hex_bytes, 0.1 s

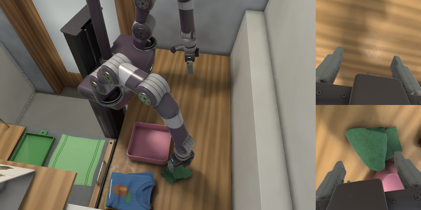R 98 1057 376, 1 100 -1, -88 0 -48, 94. L 182 953 912, 18 98 -4, -18 -1 -98, 92. Base. Camera 1957, -1 83 56, 100 1 0

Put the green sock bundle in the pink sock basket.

7EF7F98247E27F677019180080080080080080006C800800800
